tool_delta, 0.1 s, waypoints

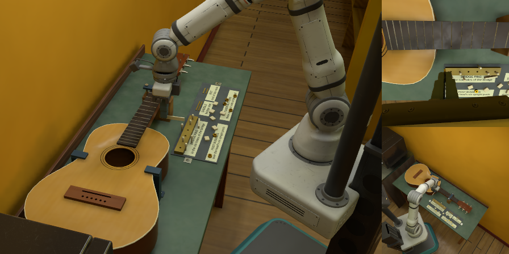R -39 791 1091, 0 100 0, 16 0 99, 2. Base. Camera 940, 3 61 79, 100 -5 0

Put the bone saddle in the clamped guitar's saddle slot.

R518447498500500496498 B500500500
